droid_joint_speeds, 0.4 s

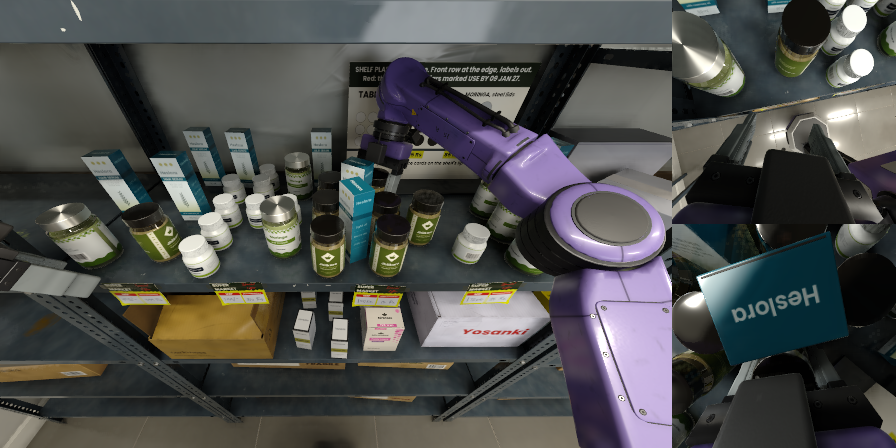R joints 120 11 75 46 5 -139 -49, 563 -82 1279, -20 17 -97, 64 76 0, 59. L joints 146 100 87 125 -8 -144 72, 328 382 1294, 40 -21 -89, -36 -93 6, 76. Torso joints 828. Base. Head 0 40. Camera 135 2 1554, 77 0 -64, 0 -100 0

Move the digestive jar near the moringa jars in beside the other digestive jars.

[0.00, 0.02, 0.00, 0.06, -0.04, 0.05, -0.01, 0.19, -0.17, -0.39, -0.09, -0.14, -0.10, 0.03, 0.74, 0.13, 0.000, 0.000, 0.000, 0.000, 0.00, 0.00]
